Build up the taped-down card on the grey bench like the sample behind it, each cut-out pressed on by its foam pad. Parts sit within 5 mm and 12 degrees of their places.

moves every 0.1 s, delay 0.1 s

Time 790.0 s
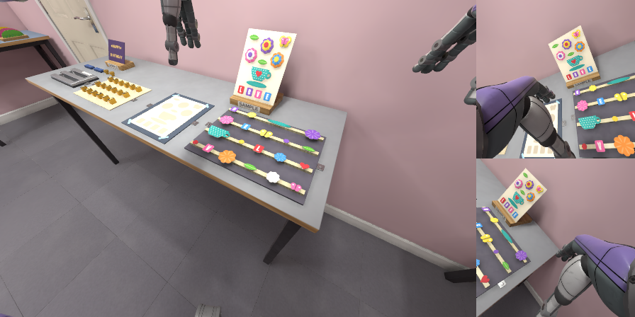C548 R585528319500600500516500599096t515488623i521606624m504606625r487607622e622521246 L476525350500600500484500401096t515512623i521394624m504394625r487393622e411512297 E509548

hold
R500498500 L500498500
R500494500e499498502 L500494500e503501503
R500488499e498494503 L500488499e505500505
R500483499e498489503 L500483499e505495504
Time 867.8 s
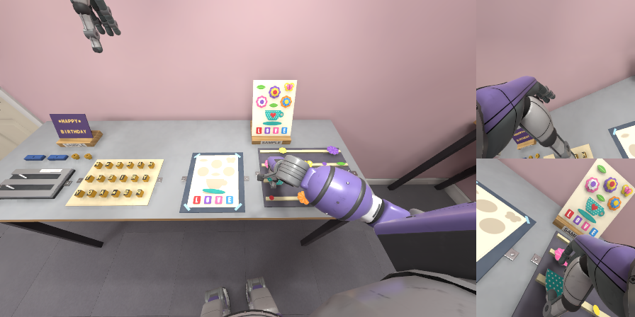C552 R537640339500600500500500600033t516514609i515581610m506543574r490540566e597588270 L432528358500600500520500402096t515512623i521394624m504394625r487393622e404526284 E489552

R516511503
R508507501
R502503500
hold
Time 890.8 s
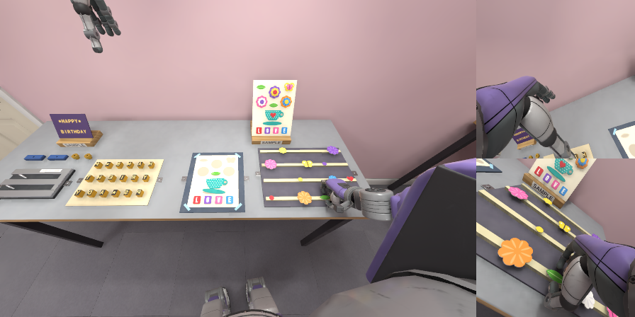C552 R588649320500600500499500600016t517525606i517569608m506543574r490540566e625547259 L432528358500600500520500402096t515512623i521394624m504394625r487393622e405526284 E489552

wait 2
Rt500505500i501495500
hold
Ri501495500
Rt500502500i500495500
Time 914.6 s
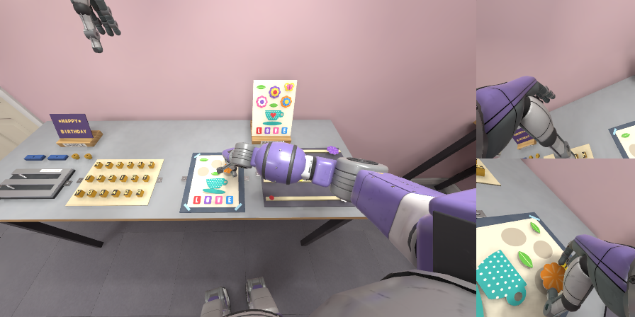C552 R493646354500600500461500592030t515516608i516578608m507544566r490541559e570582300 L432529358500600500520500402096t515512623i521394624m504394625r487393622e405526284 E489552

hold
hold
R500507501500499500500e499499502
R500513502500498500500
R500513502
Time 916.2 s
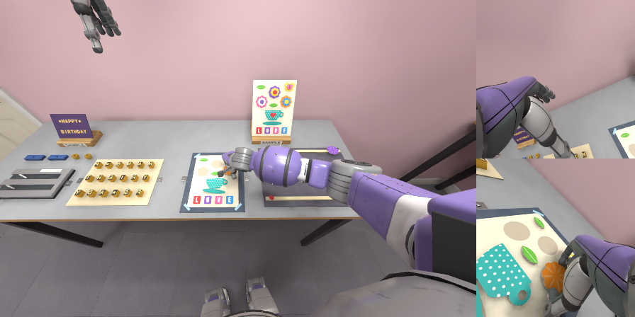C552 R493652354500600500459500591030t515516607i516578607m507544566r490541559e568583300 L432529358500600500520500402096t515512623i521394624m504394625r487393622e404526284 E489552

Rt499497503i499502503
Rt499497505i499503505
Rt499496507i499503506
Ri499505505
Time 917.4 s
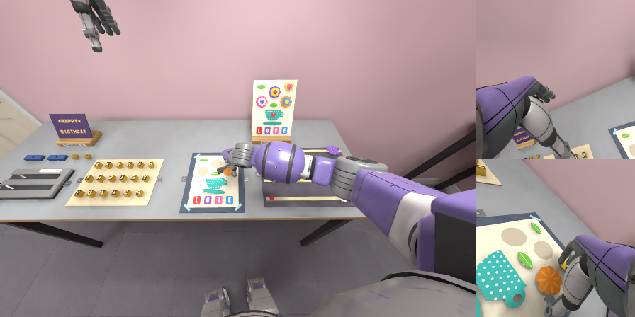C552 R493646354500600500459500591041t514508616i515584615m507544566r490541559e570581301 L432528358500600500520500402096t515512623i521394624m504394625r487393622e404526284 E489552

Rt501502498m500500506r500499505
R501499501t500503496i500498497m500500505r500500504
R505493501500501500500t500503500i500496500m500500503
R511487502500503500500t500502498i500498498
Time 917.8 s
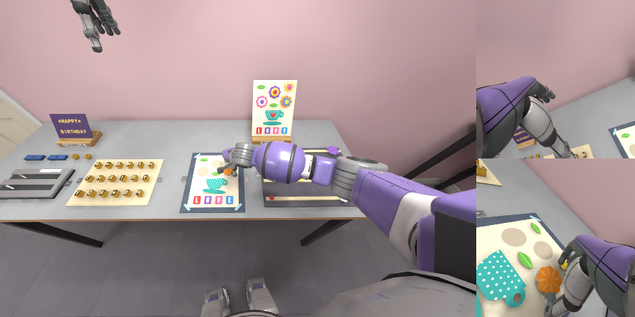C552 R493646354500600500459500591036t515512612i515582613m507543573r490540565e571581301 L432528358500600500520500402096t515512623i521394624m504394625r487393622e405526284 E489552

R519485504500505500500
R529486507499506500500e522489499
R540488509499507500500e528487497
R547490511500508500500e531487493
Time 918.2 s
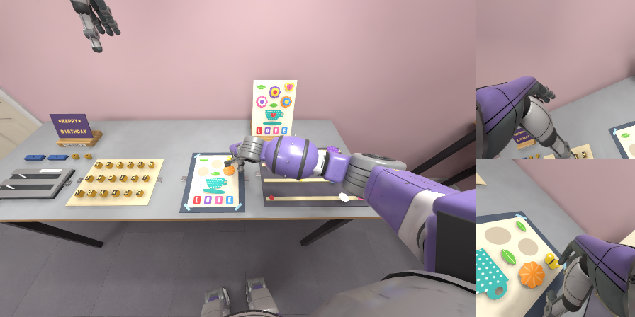C552 R503640356500600500466500594034t515513611i515580612m507543574r490540566e577578301 L432528358500600500520500402096t515512623i521394624m504394625r487393622e405526284 E489552

R550494510500509500500e531488491
R551496511500510500500e529488490
R550499511500509500500e526489489
R551500511500509500500e525488488
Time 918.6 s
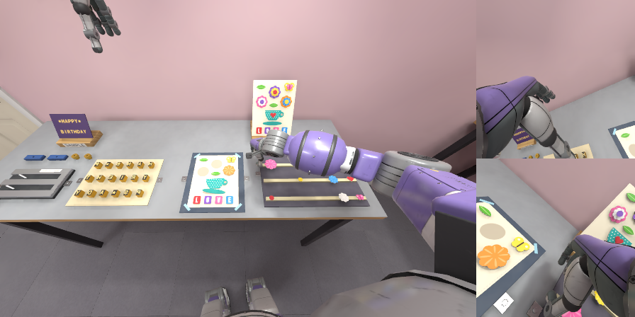C552 R524637361500600500479500598034t515513611i515580612m507543574r490540566e590573297 L432528358500600500520500402096t515512623i521394624m504394625r487393622e405526284 E489552

R551501511500509500500
R550501511500509500500
R551500511500509499500
R550500511499509499500
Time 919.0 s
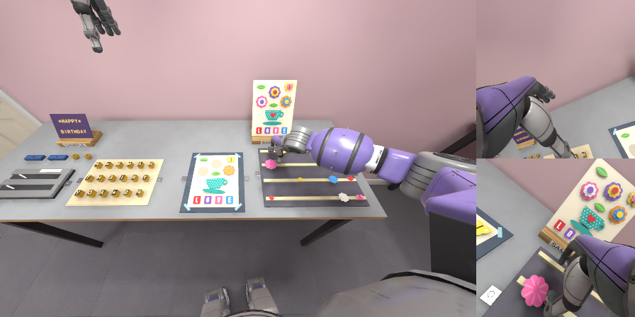C552 R545637366500600500492500600034t515513611i515580612m507543574r490540566e600568292 L432528358500600500520500402096t515512623i521394624m504394625r487393622e405526284 E489552

R550500511500509500500
R551501511500509500500
R551500511500509500500e511488494
R550500511500509500500e509489496
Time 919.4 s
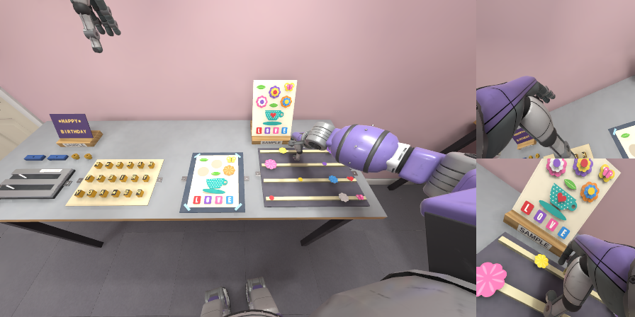C552 R567637371500600500505500600034t515513611i515580612m507543574r490540566e606564288 L432528358500600500520500402096t515512623i521394624m504394625r487393622e405526284 E489552

R550500511500509500500e507492496
R550501511500509500500e505495498
R551500512500509499500e503495499
R550503511500509499500e500498501
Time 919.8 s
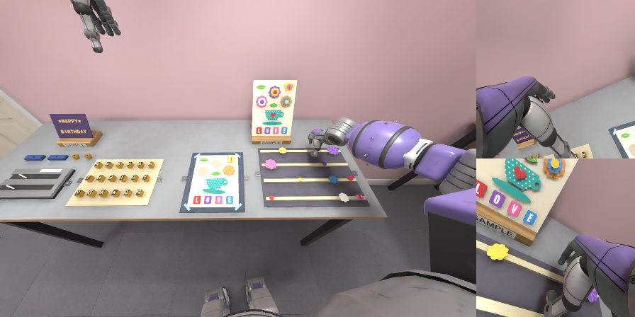C552 R588637375500600499518501598034t515513611i515580612m507543574r490540566e609560287 L432528358500600500520500402096t515512623i521394624m504394625r487393622e405526284 E489552

R550504511501509500500e498500503
R549507510500509500500
R542508509500508499500
R533509508500506499500
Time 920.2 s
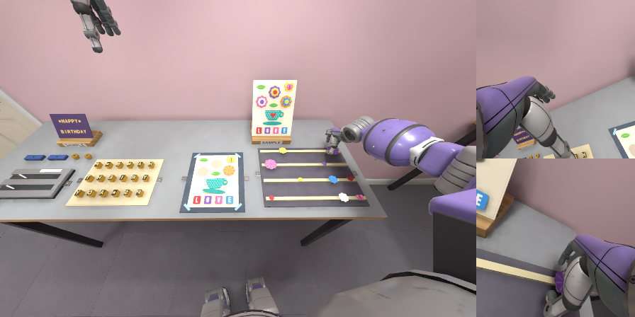C552 R607639379499600499530501596034t515513611i515580612m507543574r490540566e608560288 L432528358500600500520500402096t515512623i521394624m504394625r487393622e405526284 E489552

R524511506500505500500
R515511503501504500500
R508508501
hold
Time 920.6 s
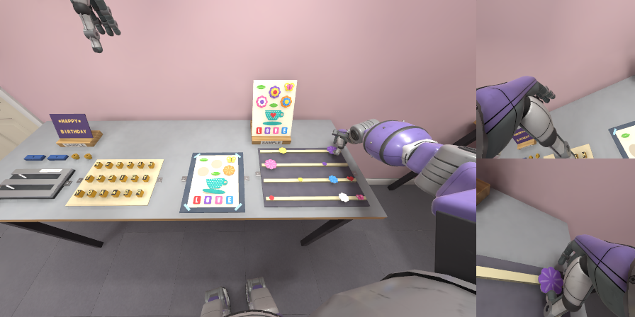C552 R618644382499600500537500593034t515513611i515580612m507543574r490540566e604563291 L432528358500600500520500402096t515512623i521394624m504394625r487393622e405526284 E489552

hold
hold
R501507501
R502513501
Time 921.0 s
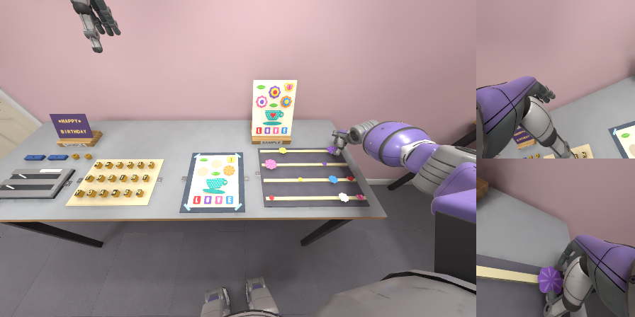C552 R618644382500600500537500593034t515513611i515580612m507543574r490540566e603563292 L432528358500600500520500402096t515512623i521394624m504394625r487393622e405526284 E489552

R501513501
R501509500
hold
hold
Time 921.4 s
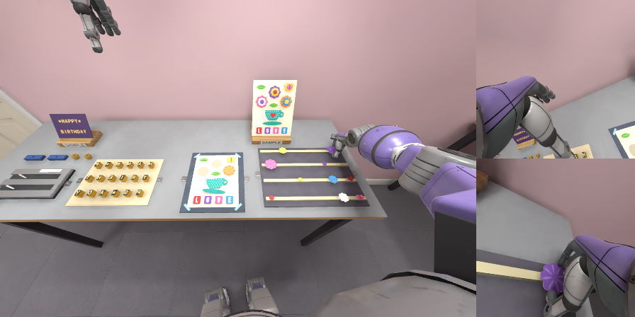C552 R619648382499600500537500593034t515513611i515580612m507543574r490540566e599566294 L432528358500600500520500402096t515512623i521394624m504394625r487393622e405526284 E489552

hold
Rt500500499
Rt500499500i501498496
Ri501496496
Rt500501500i500500501
Rt501505499i500498501m500500498r500500499
Rt501505498m500500497r500500497
Rm500500497
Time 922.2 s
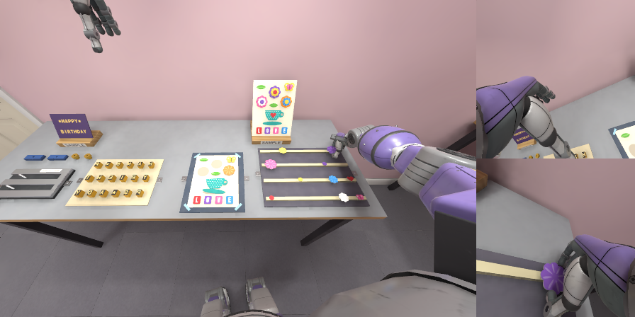C552 R619649382500600500537500593033t515513610i515579610m507543574r490540566e599566294 L432528358500600500520500402096t515512623i521394624m504394625r487393622e405526284 E489552

Rm500500497r500500497
Ri500499499m500500497r500500497
Rm500500497
Rm500500497r500501498
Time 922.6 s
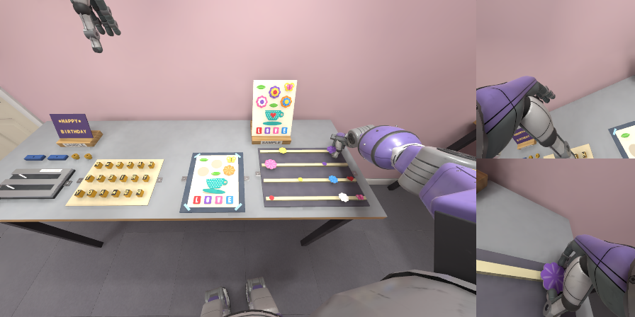C552 R619649382500600500537500593030t516515609i516577609m507543569r490540561e599566294 L432528358500600500520500402096t515512623i521394624m504394625r487393622e405526284 E489552

Rm500501498r500501498
Rt500503499
R500497501r500501499
R499492500
R495487500500499500500
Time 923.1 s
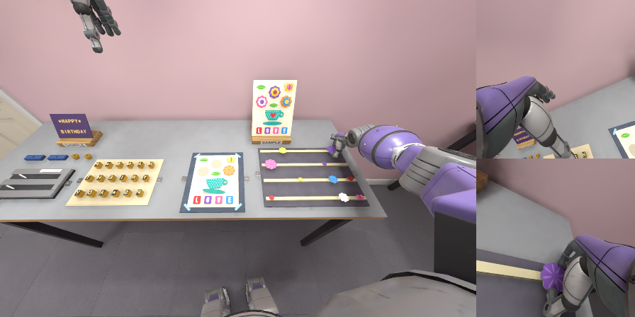C552 R619648382500600500537500593030t516516608i516577609m507544567r490542559e599566294 L432529358500600500520500402096t515512623i521394624m504394625r487393622e405526284 E489552

R490485498500497499500i500498499
R480484497500496500500
R470485496499495500500
R459487495499493500500
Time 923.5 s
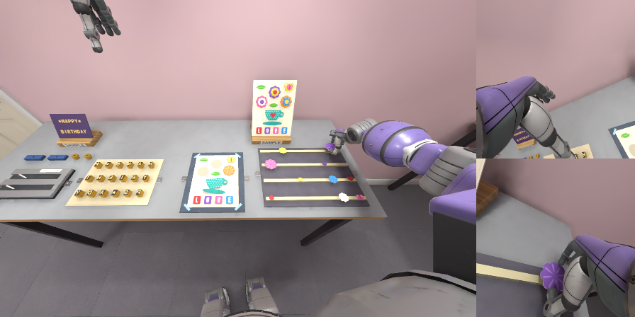C552 R614642381500600500534500594030t516516608i516577609m507544567r490542559e605563290 L432528358500600500520500402096t515512623i521394624m504394625r487393622e405526284 E489552

R451489494500492500500e507493496
R448493493500492501500
R447495494500492501500
R447498494500492500500
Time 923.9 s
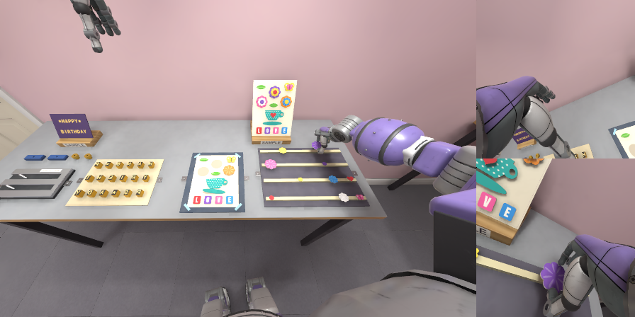C552 R595638379500600500524500597030t516516608i516578609m507544567r490542559e608560288 L432528358500600500520500402096t515512623i521394624m504394625r487393622e405526284 E489552

R447499494500491500500
R447501493499491501500
R449501493499492501500
R449500493500492500500e487507510
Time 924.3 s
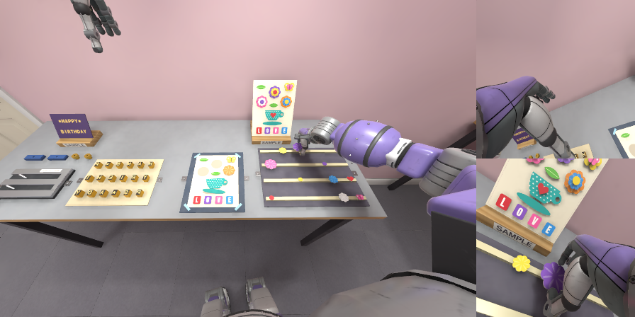C552 R570637376500600500510500599030t516516608i516578609m507544567r490542559e605563290 L432529358500600500520500402096t515512623i521394624m504394625r487393622e405526284 E489552

R448500493500492500500e485507511
R447500494500492500500e482509512
R447501493500492500500e480511512
R447500494500492500500e478510512
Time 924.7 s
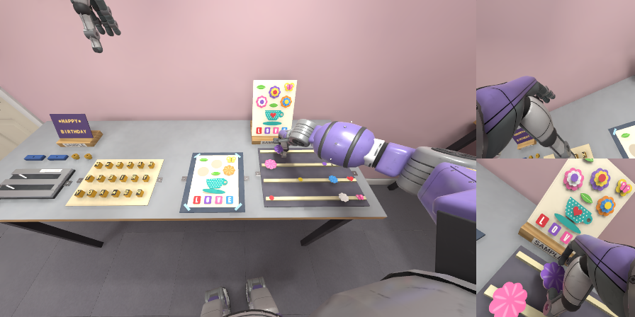C552 R548637373500600500499500600030t516516608i516578609m507544567r490542559e598567294 L432529358500600500520500402096t515512623i521394624m504394625r487393622e405526284 E489552

R447500494500492501500
R448499494500492501500
R447501492499491500500
R448500493500491500500
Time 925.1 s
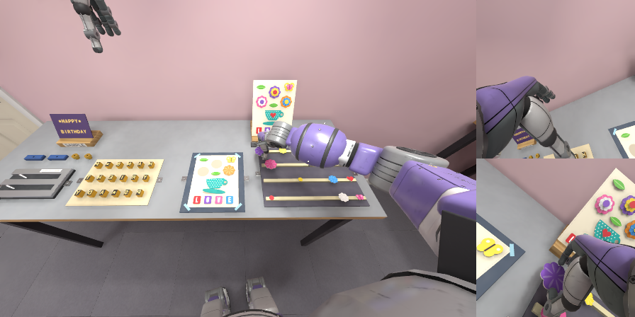C552 R526637370500600500487500599030t516516608i516578609m507544567r490542559e588571299 L432529358500600500520500402096t515512623i521394624m504394625r487393622e405526284 E489552

R448500493500492500500e469507513
R447501494500492500500e467506512
R448503494500492500500e465506510
R447506493500492500500e462506508
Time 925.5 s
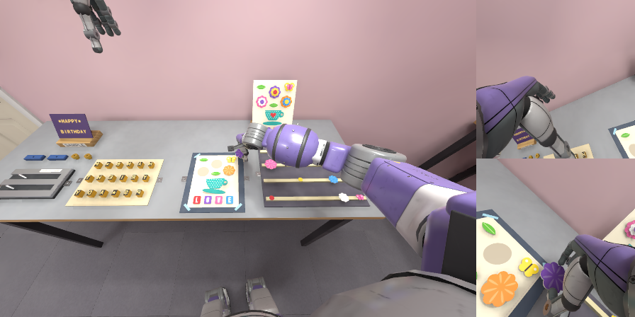C552 R504638367500600499475501597030t516516608i516578609m507544567r490542559e576574304 L432528358500600500520500402096t515512623i521394624m504394625r487393622e405526284 E489552

R449509493500492500500e461506506
R456512494500493500500e464506503
R465514496501494500500
R475516497501495501500
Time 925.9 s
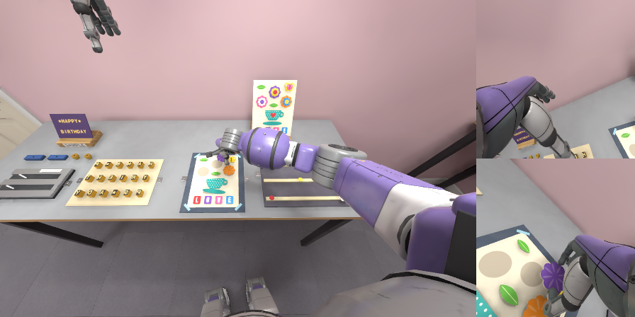C552 R484642365501600499465501594030t516516608i516578609m507544567r490542559e560577307 L432528358500600500520500402096t515512623i521394624m504394625r487393622e405526284 E489552

R485516497500497501500
R493510498500498500500
hold
hold
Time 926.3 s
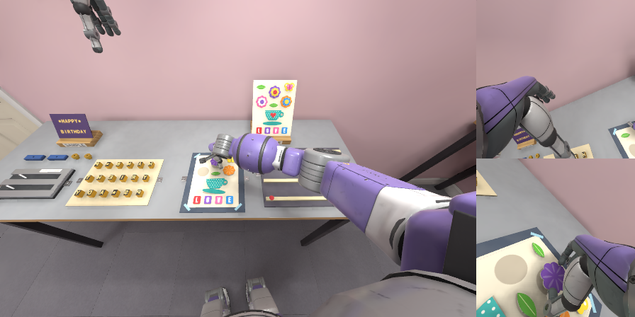C552 R478647364500600499461501592030t516516608i516578609m507544567r490542559e552579306 L432528358500600500520500402096t515512623i521394624m504394625r487393622e405526284 E489552

hold
R501507501
R501513502500499501500
R500513501
R500508501
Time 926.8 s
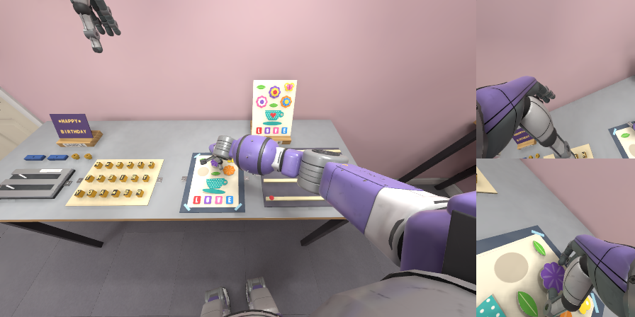C552 R479650364500600500460500592030t516516608i516578609m507544567r490542559e551580305 L432528358500600500520500402096t515512623i521394624m504394625r487393622e405526284 E489552

R500506500
R500506500
R500506500
hold
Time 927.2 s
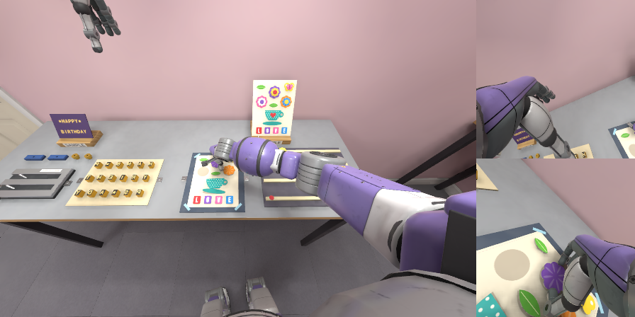C552 R478652365499600500460500592030t515516608i516577608m507544567r490542559e550581305 L432528358500600500520500402096t515512623i521394624m504394625r487393622e404526284 E489552

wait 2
Rt500502501
Rt500501500i500499500
Rt500499501i500501500
Rt500498502
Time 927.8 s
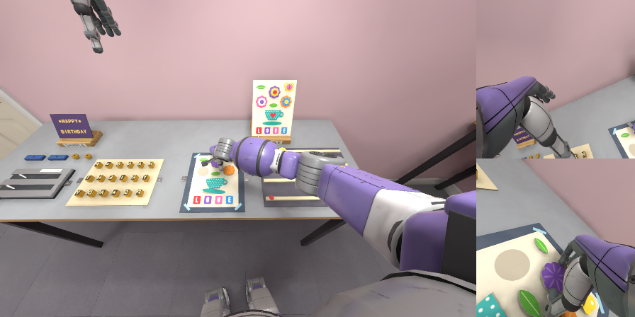C552 R478652365499600500460500592030t515515607i516577608m507544567r490542559e550581305 L432529358500600500520500402096t515512623i521394624m504394625r487393622e404526284 E489552

Rt499498503i499502502
R500504500t499497505i499503504
Rt500496507i499504505
Ri499504505
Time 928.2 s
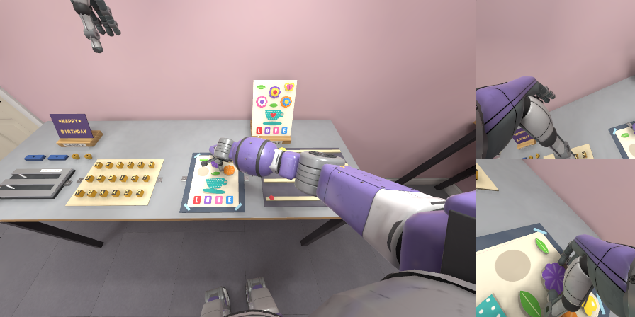C552 R478652365499600500460500591033t514514609i515579609m507544567r490542559e550581305 L432528358500600500520500402096t515512623i521394624m504394625r487393622e405526284 E489552

R503507499500500499500t500495506
R503508499i500503502
R503507499t500494504
R503497499i500503501
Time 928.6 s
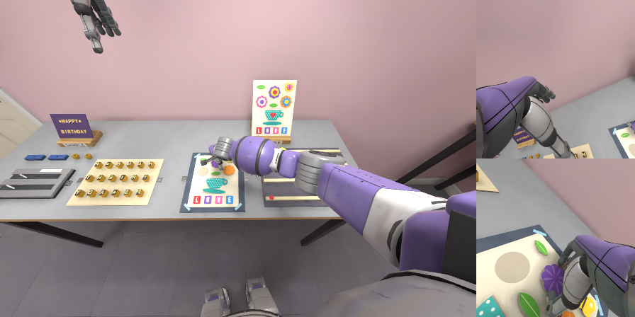C552 R478651365500600500459500591034t513514613i515582614m507544567r490542559e550580305 L432529358500600500520500402096t515512623i521394624m504394625r487393622e405526284 E489552

R503487499
R502486501t501495501i500499499
R500491501t501501497i500499500m500500503r500499503
Ri500499500m500499505r500499505
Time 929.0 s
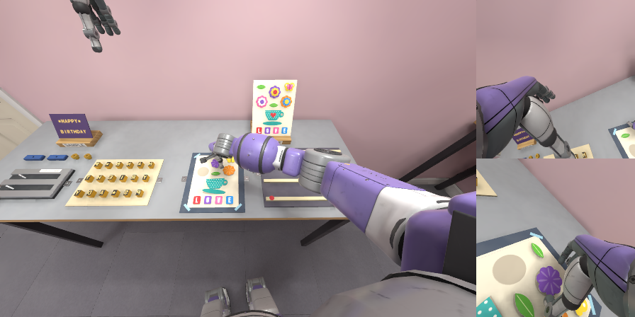C552 R479646365500600500460500592041t514508616i515583614m507544567r490542559e552579306 L432528358500600500520500402096t515512623i521394624m504394625r487393622e404526284 E489552

Rt501502497m500500505r500499505
Rm500500504r500499504
Rm500500503
R503497499500502500500t500502500i500498500r500500502
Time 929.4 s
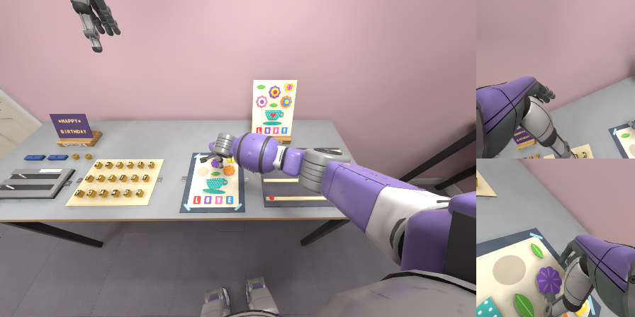C552 R478646365500600500460500591038t515511613i515583614m507544573r490540565e552579306 L432528358500600500520500402096t515512623i521394624m504394625r487393622e405526284 E489552

R508490499500504500500t500506499i501494499m499500500r500500499e509496503
R516486499500507500500t500502500i500498500m500500501r500500501
R525485499500510500500t500505499i501495499m500500499r500500499
R535488498499513500500t501508499i501492499m500500497r500500497
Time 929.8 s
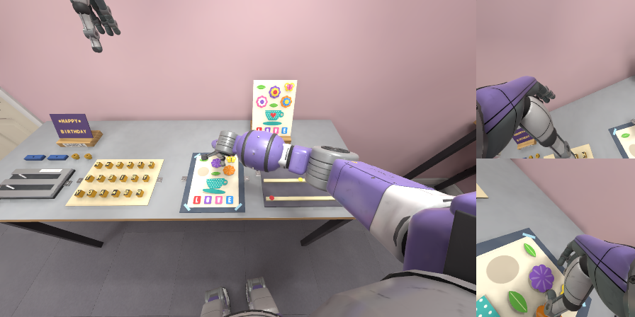C552 R483642364500600500467500594032t515514612i515579614m506544574r490540565e556578306 L432528358500600500520500402096t515512623i521394624m504394625r487393622e405526284 E489552

R543489498499516500500t501510498i502490498r500500497
R550492497500518500500i501494498m500500497r500500497e535498492
R552495497500518500500t500493500i499508500m500500503r500500503e535497491
R552498497500518500500t499490499i498511499e532498489
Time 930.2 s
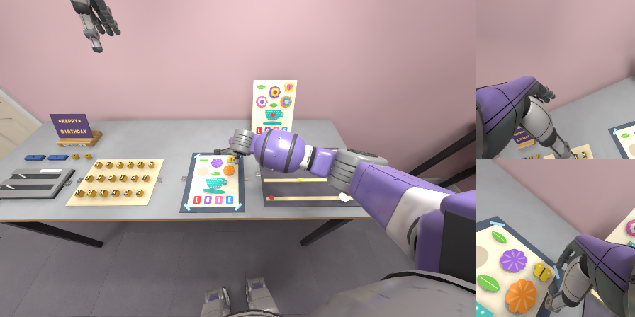C552 R502638363500600500490500599019t516523611i517570612m506544570r490540562e569578304 L432528358500600500520500402096t515512623i521394624m504394625r487393622e405526284 E489552

R551501497499518499500e529499488
R551503497499518499500e528498487
R551506497500518500500t500498500e526498487
R547508497500516500500
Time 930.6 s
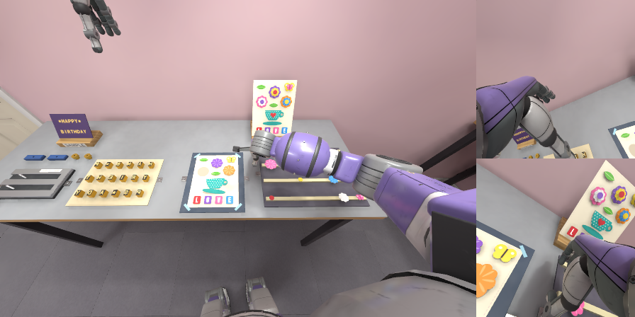C552 R523638362500600500516500599034t515513610i515581611m506544574r490540566e582577299 L432528358500600500520500402096t515512623i521394624m504394625r487393622e405526284 E489552

R540510497500514499500
R529510498500511499500
R520512499500509500500
R510510499500505500500
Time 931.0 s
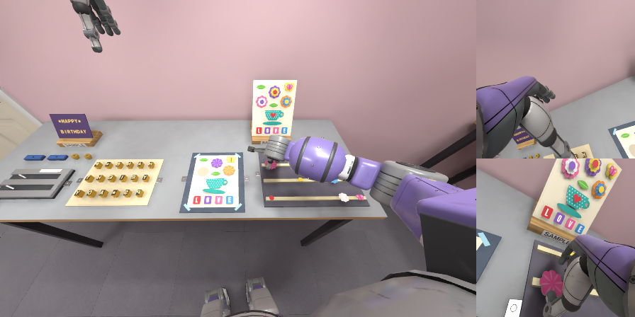C552 R538642361500600500534500594035t515513610i515581611m506544574r490540566e590577294 L432528358500600500520500402096t515512623i521394624m504394625r487393622e404526284 E489552

R505506500
hold
hold
hold
R499507499
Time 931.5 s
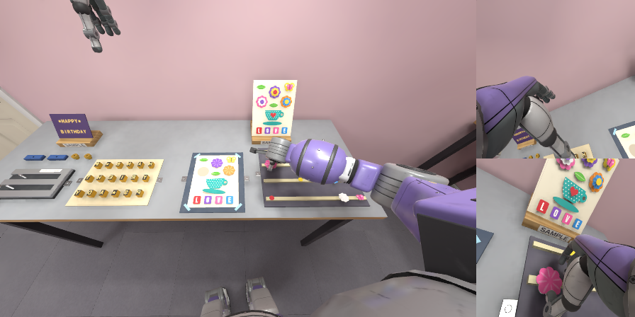C552 R540644361500600500537500593035t515513610i515581611m506544574r490540566e590578293 L432528358500600500520500402096t515512623i521394624m504394625r487393622e405526284 E489552

R499513499
R500513499499500500500
R500508500
R500504500
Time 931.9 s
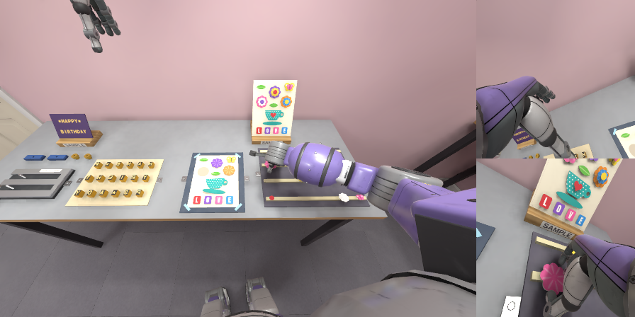C552 R540648361500600500537500593035t515513610i515581611m506544574r490540566e589579292 L432528358500600500520500402096t515512623i521394624m504394625r487393622e405526284 E489552

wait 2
Rt501503497i501497496
Rt500502500i500498500
Rt500504500i501496500m500500498r500500498
Ri500497501m500500497r500500497
Rt500504499i500497499m500500497
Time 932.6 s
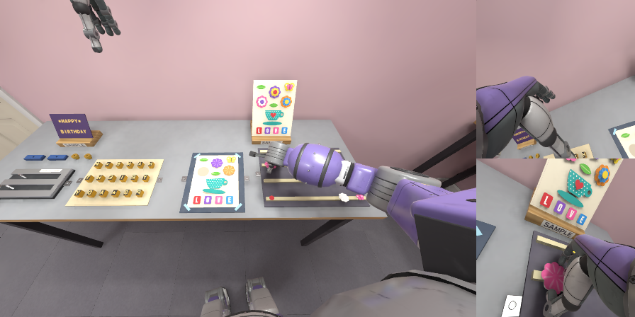C552 R540649361500600499537501593032t516514609i515579610m506544574r490540565e589579292 L432528358500600500520500402096t515512623i521394624m504394625r487393622e405526284 E489552

Ri500498498m500500497r500500497
Rm500500497r500500497
Rm500500497
Ri500499500m500500497r500501498
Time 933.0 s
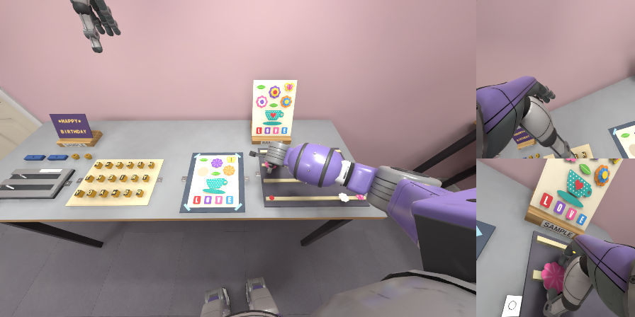C552 R540649361500600499537501593030t515516609i516577609m506544569r490540561e589579292 L432528358500600500520500402096t515512623i521394624m504394625r487393622e405526284 E489552

hold
Rr500501499
R500500501
R500497501
R499492500
R495487500
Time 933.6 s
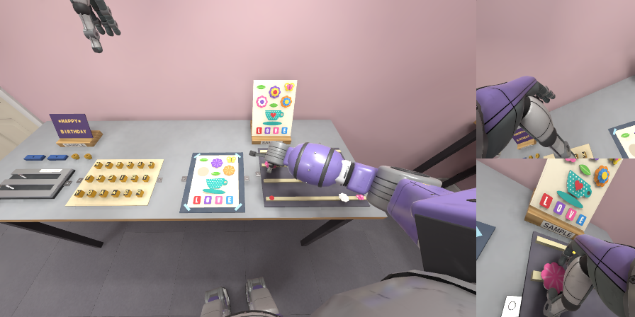C552 R540648361500600499537500593029t515516609i516577609m506544567r490542559e589579292 L432528358500600500520500402096t515512623i521394624m504394625r487393622e405526284 E489552

R489484499e497495506
R479484498e490498509
R469485497e482502510
R458488495e472507512
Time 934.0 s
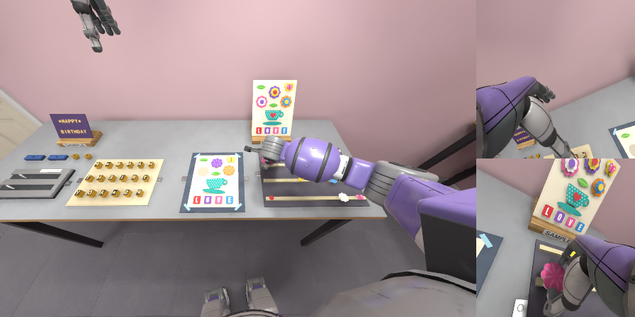C552 R534641360500600500537500593029t515516609i516578609m506544567r490542559e587578295 L432528358500600500520500402096t515512623i521394624m504394625r487393622e404526284 E489552

R450489496e464508514
R445492495t501502499e458509514
R445495495e455508511
R446497495e453506509
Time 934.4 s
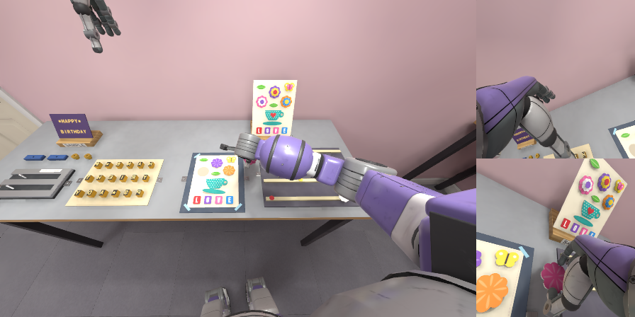C552 R516638358500600499537501593029t516516609i516578609m506544567r490542559e573581300 L432529358500600500520500402096t515512623i521394624m504394625r487393622e405526284 E489552

R447500495e452504507
R447502494e451502504
R446503494t499501500e449500501
R445505495e446498498
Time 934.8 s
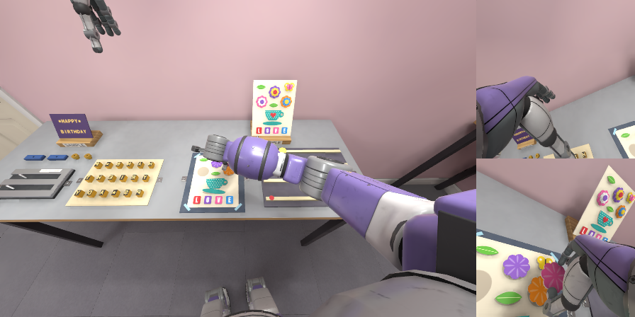C552 R490637356500600499537501593029t516517608i516578609m506544567r490542559e553583303 L432528358500600500520500402096t515512623i521394624m504394625r487393622e405526284 E489552

R447510494e446497495
R454512495e452494494
R463513496e460489496
R475515497e470489498
